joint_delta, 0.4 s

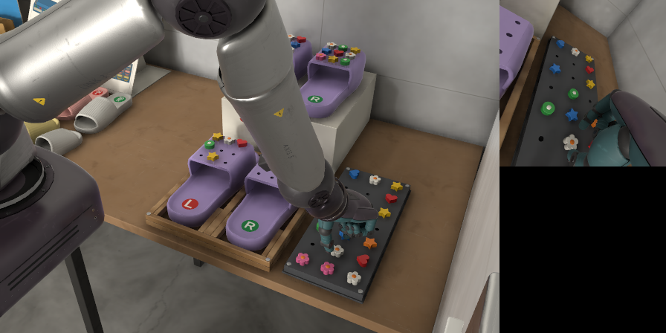R joints 80 59 28 107 -29 -11 -21, 398 -358 34, 3 -1 -100, 94 -34 3, 17, tips 15 24 125, 15 70 126, 6 43 74, -10 40 66, -21 39 59. Torso joints 747. Base. Camera -232 -516 656, 71 37 -59, 46 -89 0

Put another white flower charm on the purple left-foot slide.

R497508495496500493498499t500500500i500500500m500500500r500500500l500500500 B500500500
